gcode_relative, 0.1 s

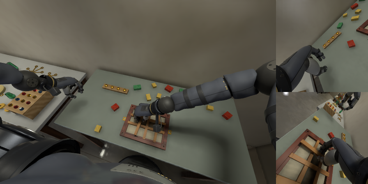R 361 74 46, 0 0 -100, 1 100 0, 9, tips 16 34 124, 24 59 125, 7 57 126, -10 40 61, -20 37 58. L 358 437 164, 0 0 -100, -99 17 0, 25, tips 15 -27 125, 24 -67 125, 6 -67 125, -10 -40 66, -21 -39 60. Base. Camera 122 21 633, 58 17 -80, 28 -96 0

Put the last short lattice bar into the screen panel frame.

T1 G91 G1 X-0.8 Y-2.3 Z-0.7 A0.1 B-0.5 C1.1 S0.0
